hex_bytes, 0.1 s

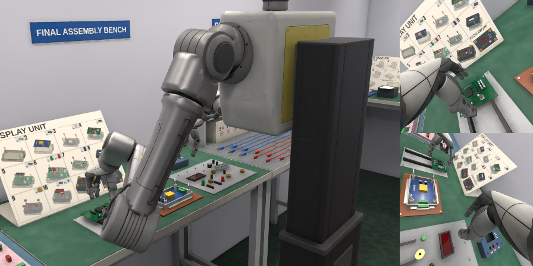R -54 508 1451, 0 100 0, -99 0 -14, 22, tips 14 24 134, 17 77 135, 7 47 80, -11 43 72. L -302 559 1166, -2 100 1, 74 2 -67, 87, tips 10 1 134, 26 -102 135, 7 -102 136, -11 -43 71. Base. Camera 1418, 0 28 96, 100 0 0

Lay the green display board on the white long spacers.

800800800800800800C9C80080080080080080080080080080080080080280986F8008008002AC800800800800800800800800800800800800800800800
